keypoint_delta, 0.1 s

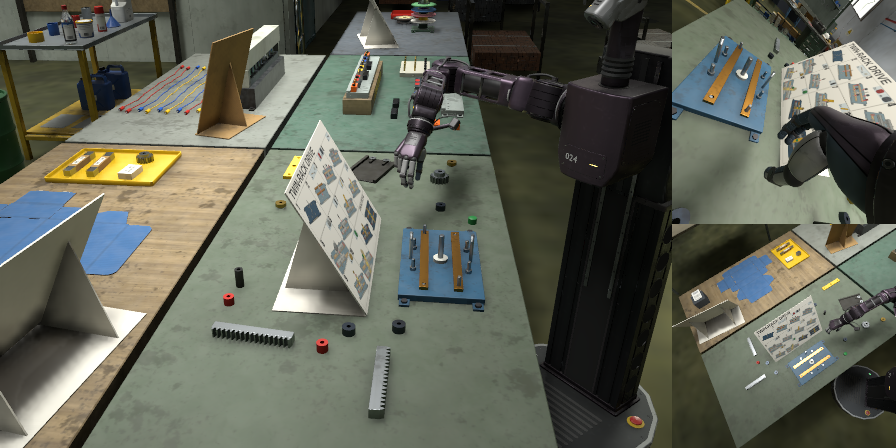R 180 627 1430, -1 100 -1, -52 -2 -86, 40, tips 13 13 104, 20 65 105, 5 66 105, -8 34 55, -18 33 50. Base. Camera 739, -1 46 89, 100 2 0

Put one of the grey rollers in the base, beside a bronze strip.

R456501551514500498486501508t500500500i500500500r500500500l500500501 B500500500
